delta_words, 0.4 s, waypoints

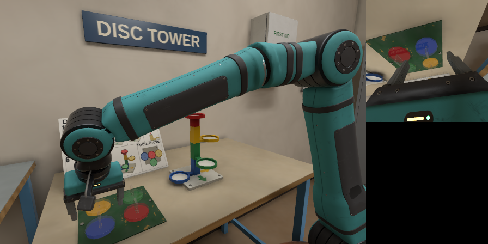R -222 285 396, -19 93 33, -86 0 -50, 94. Camera 369, 0 18 98, 100 2 0

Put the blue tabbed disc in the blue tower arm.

R left 7 down 30 away 11 close 50
